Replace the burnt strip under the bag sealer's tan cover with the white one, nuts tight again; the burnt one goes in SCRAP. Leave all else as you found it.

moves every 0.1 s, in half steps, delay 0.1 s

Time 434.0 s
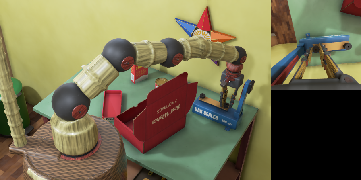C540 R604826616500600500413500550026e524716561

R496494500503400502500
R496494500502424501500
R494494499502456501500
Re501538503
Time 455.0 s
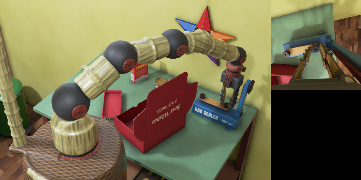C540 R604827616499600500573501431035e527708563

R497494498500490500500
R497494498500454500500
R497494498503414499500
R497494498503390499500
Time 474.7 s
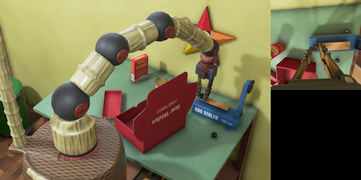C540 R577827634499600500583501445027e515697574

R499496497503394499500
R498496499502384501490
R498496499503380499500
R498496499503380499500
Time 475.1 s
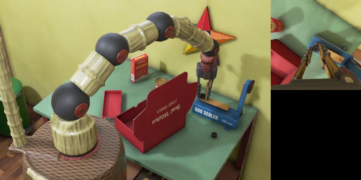C540 R578827633500600500600500507026e515697574

R496496500502380501500
R496496500502380501500
R496496500502380501500
R494496499503380502500
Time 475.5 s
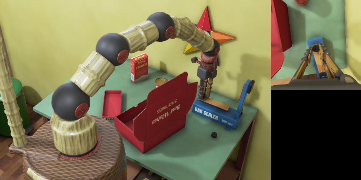C540 R578827634500600500562500579026e515697575

R494496499503380502500
R492496498503380502500
R492496498504384500500
R493496496503398502500
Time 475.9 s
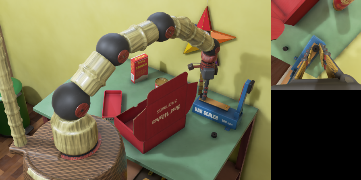C540 R578827634500600499483500599026e515697575

R493496496502436501500
R491496495502474501500
hold
R492496493501500503500
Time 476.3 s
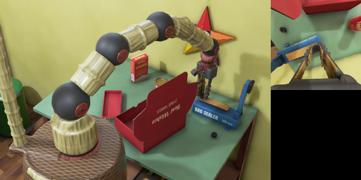C540 R578827634501600500439500579026e515697575

hold
hold
R497496498500500500500
hold
hold
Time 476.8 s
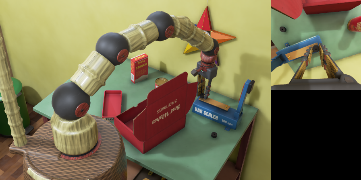C540 R578827634501600500438500578026e515696575

hold
R497496498500500500500
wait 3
R495496497500500500510
R494496494501502503500
R494498494501504503500
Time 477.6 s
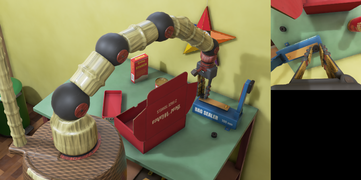C540 R578827634501600500438500578026e515697575

R494498494499512502500
R496496495500544500500
R498494499500580500500
R499494497498606499500
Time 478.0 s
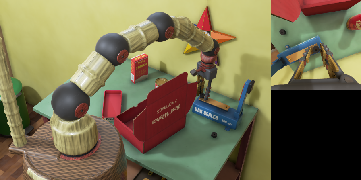C540 R578827634500600500448500585036e515697575

R499496497497616501500
R498496496498620499500
R498496496500620500500
R495494497498620499500
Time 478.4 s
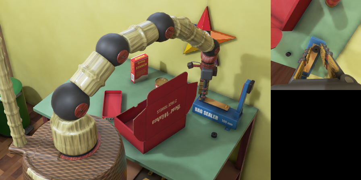C540 R578828634499600500523500597036e515697575

R495494497498620499500
R495496497498620499500
R497496498500620500500
R497496498500620500500
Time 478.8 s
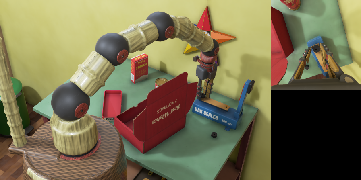C540 R578827633500600500588500548036e515697575

R497496498498620499500
R497496498497614501500
R494496499499602502483
R497496498500564500500
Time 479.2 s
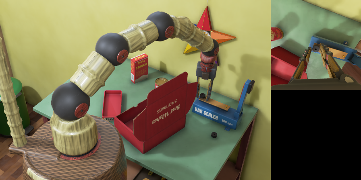C540 R577827633500600500595500468036e515697575

hold
hold
R497496498500490500500
R497496498500458500500
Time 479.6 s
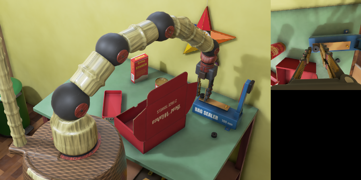C540 R577827633499600500582501443032e515696574

R498496499501420498500
R498496499503394499500
R498496499503384499500
R498494499502380501490
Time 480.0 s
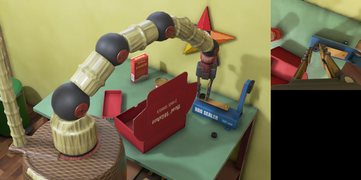C540 R578827633500600500599500486027e515697575

R497494498502380501500
R496494500503380499500
R496494500502380501500
R494494499503380502500
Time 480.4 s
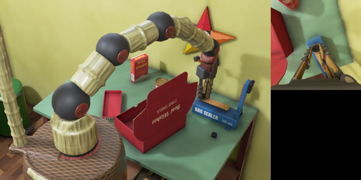C540 R578827634500600500569500572026e515697575

R494494499503380502500
R494494499503380502500
R492494498503380502500
R492494498503386502500
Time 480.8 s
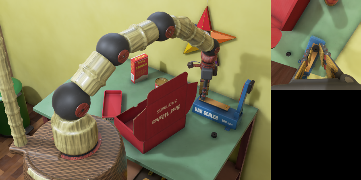C540 R578827634500600499503501600026e515697575

R493494496503398502500
R493496496503434502500
hold
R494496494501496503500
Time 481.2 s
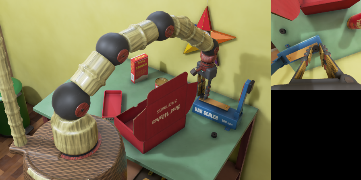C540 R578827635501600500440500580026e515696575

hold
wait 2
R491496495501502503510
R491496495501500503509
hold
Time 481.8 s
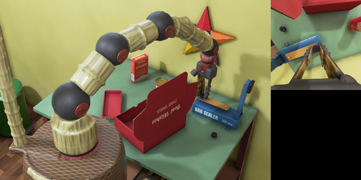C540 R578827635501600500438500578026e515696575

R494496494501504503500
R494496494500514504500
R498494496501546503500
R498496499499580502500
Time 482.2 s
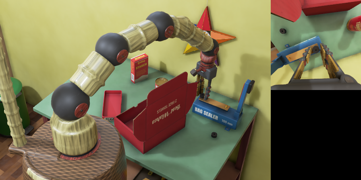C540 R578827634500600500443500582035e515696575

R498496499498606499500
R498496499498616499500
R498496496498620499500
R496496495500620500500
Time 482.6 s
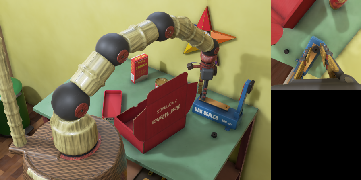C540 R578827634500600500512500599035e515697575

R496496495500620500500
R498496496498620499500
R497496498497620501500
R495496497497620501500
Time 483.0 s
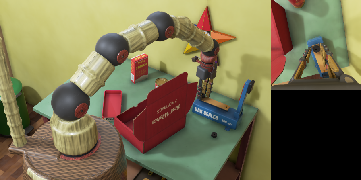C540 R578827634500600500582500557035e515696575

R495494497500620500500
R497494498498620499500
R497496498498614499500
R496498500498602499483
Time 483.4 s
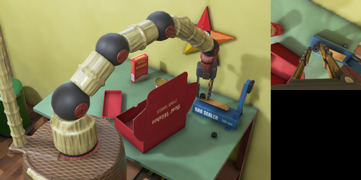C540 R577827634499600500597501477035e515696574

R497496498500564500500
hold
R498496496500502500500
R497496498500490500500
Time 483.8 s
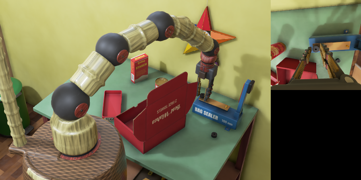C540 R577827634499600501582501443035e515696575

R497496498500458500500
R498494499501420498500
R498494499503394499500
R498494499503384499500
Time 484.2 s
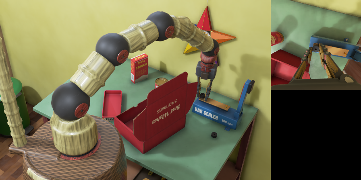C540 R578827633499600500599501487026e515696575

R498494499503380499500
R497494501502380501500
R496494500502380501500
R496494500503380499500
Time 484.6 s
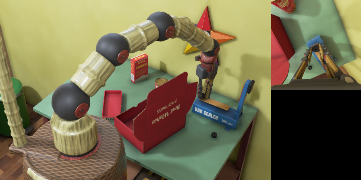C540 R578827633500600500583500556026e515697575

R496494500503380502500
R494494499503380502500
R494494499503380502500
R492494498502380501500
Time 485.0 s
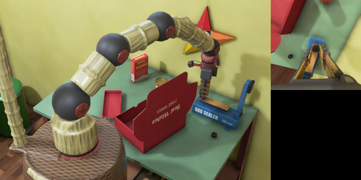C540 R578827634500600500514500599026e515697575

R492494498503386502500
R492494498503398502500
R490494497502434501500
hold
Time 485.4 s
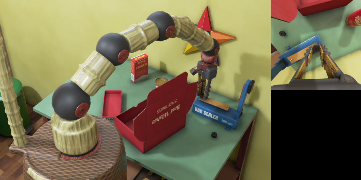C540 R578827634500600500443500582026e515696575

hold
hold
R497496498500500500500
hold
hold
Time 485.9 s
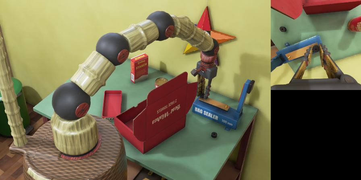C540 R578827635501600500438500578026e515696575

hold
R498496499500500500500
hold
hold
hold
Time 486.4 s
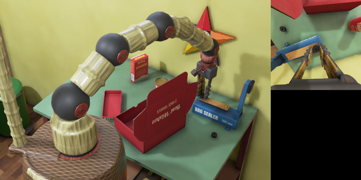C540 R578827634501600500437500578026e515697575

R495496497500500500510
R493496496499502502500
R491496495499504502500
R492496493499512502500
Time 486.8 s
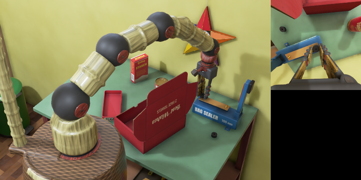C540 R578827634500600500438500579026e515697575

R494496494500544500500
R498494496500580500500
R499494497500606500500
R498496496497616501500
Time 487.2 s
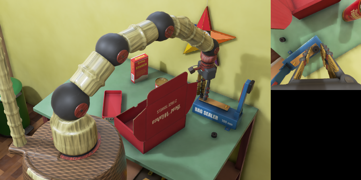C540 R578827634500600501471499596036e515697575

R498496496497620501500
R497496498498620499500
R497496498498620499500
R495496497498620499500
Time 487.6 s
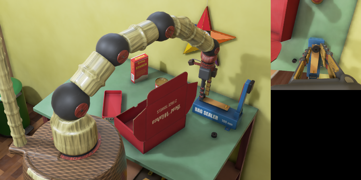C540 R578827634500600500552500586036e515697575

R496496495498620499500
R498494496498620499500
R495496497500620500500
R495496497500620500500
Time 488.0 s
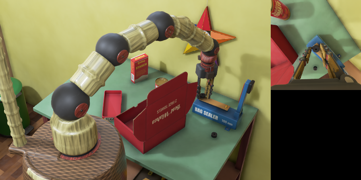C540 R578827634500600500598500519036e515696575

R495496497498614499500
R496496500498602499483
R496496500500564500500
hold
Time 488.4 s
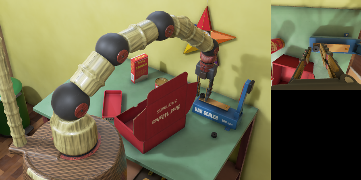C540 R577827634500600500585500447036e515696575

R499496497500502500500
R499496497500490500500
R498496499500458500500
R497496498500420500500
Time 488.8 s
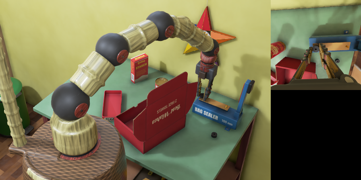C540 R577827634499600500585501447027e515696575

R498496499503394499500
R498496499503384499500
R498496499503380499490
R496496500502380501500
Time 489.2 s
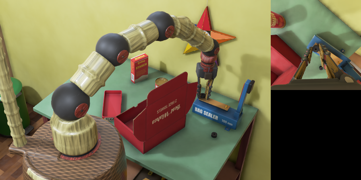C540 R578827633500600500598500517026e515696575

R496496500502380501500
R496496500502380501500
R496496500503380502500
R494496499503380502500
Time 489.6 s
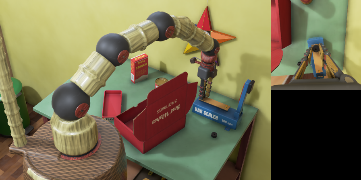C540 R578827634500600499553501585026e515697575

R494496499503380502500
R492496498503380502500
R492496498503386502500
R492496498503398502500
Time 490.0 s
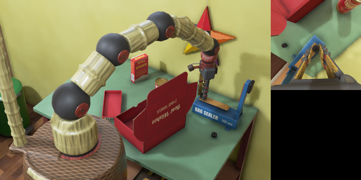C540 R578827634500600500473500596026e515697575

R493496496502434501500
hold
hold
hold
